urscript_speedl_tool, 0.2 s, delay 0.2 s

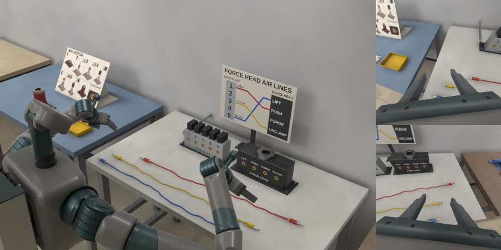R 229 1062 1301, 54 74 40, 57 3 -82, 80. L -398 1095 1846, 21 74 63, 96 -4 -27, 80. Base. Camera 1273, 0 51 86, 100 -1 0

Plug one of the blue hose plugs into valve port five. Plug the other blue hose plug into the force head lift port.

speedl(in_tool([-0.063, -0.006, 0.064, -0.46, -0.06, 0.53]), a=5) # right
rq_move(114) # right
speedl(in_tool([-0.060, -0.011, 0.043, 0.42, -0.09, -0.48]), a=5) # left
rq_move(115) # left
set_base([0.000, 0.000, 0.00])
